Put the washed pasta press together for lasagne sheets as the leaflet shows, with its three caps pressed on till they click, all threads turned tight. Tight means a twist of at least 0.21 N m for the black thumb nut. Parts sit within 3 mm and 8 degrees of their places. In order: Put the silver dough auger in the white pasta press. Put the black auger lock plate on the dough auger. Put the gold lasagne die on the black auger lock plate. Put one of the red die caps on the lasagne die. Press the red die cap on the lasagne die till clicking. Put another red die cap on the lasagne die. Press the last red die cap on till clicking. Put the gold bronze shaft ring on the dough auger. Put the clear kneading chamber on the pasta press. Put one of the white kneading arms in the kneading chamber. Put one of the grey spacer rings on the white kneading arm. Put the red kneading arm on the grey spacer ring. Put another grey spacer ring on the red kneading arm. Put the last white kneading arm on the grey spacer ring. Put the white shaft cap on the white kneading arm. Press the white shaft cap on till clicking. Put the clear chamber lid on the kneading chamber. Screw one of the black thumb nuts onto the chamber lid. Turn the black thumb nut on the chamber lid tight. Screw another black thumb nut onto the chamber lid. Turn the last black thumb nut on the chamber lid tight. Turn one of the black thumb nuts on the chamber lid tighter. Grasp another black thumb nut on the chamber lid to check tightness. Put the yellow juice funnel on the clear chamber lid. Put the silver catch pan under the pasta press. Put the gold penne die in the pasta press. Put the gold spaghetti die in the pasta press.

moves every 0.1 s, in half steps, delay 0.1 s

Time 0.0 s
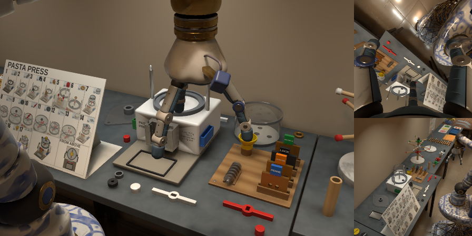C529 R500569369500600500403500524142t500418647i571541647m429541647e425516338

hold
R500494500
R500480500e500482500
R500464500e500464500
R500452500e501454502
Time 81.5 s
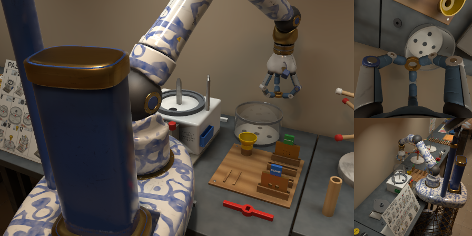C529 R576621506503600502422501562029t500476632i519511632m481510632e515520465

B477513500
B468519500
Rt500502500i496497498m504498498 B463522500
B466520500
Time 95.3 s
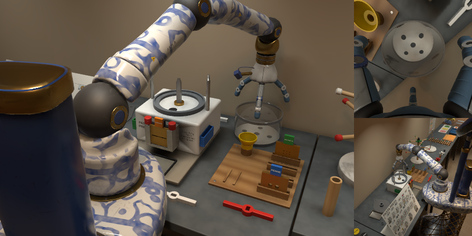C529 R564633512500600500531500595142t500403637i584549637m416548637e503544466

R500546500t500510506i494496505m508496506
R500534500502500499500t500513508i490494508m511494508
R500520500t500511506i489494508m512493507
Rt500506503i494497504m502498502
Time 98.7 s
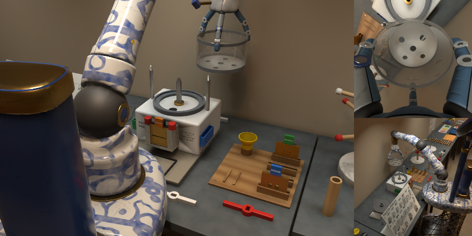C529 R529576521500600501531499595142t500415644i575542643m426542644e479517458

R398466482t500528506i465479508m536478507
R398484469t500524506i469481508m532480508
R403502459498500501500t500518505i475486507m524484507
R420520458t500525506i467481508m533479507
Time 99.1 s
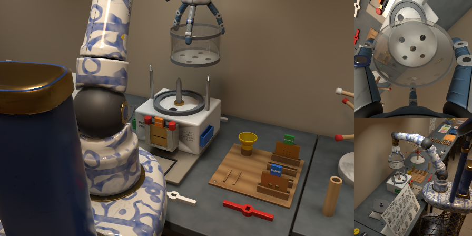C529 R507571517500600501531499595142t500416644i575542643m427542644e467506448

R441534462t500528506i465480508m535478507
R466534476t500521506i474485508m527483508
R486526488t500516505i480488507m521487507
Rt500513504i484491506m516489506
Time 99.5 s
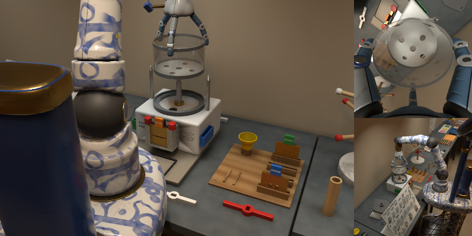C529 R496578510500600501531499595142t500415644i575542643m426542644e461501438

R500504500t500511504i487493506m514491506
R500498500t500520506i476486508m525485508
Rt500528507i466480508m535479508
R500498500t500529507i464479508m537478508
R499508498t500528506m536478507
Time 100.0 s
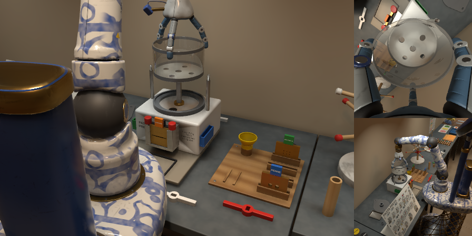C529 R496579510499600500531500595142t500416644i574542643m426542644e461501438

R499518498500500497500
R499524498
R499526498
R502530499
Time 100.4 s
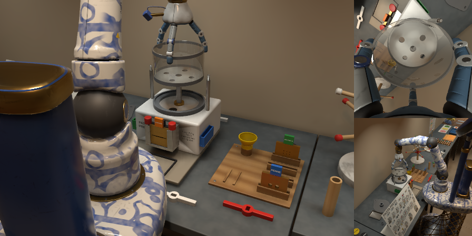C529 R496583510501600501531499595142t500416644i574542643m427542644e460501438

R502534499
R500544500t500527506i466480507m535479507
R500552500
R500556500i467480507m534479507
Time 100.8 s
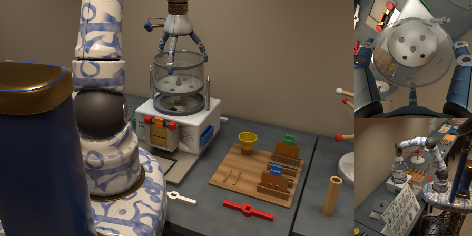C529 R496594510500600500531499595142t500416644i574542643m427542644e461502442

R500556500t500520506i476486508m525484508
R499544498t500515505i483490507m518488507
R499528498t500511504i487492506m514491506
R502512499t500514504i484490506m517489506
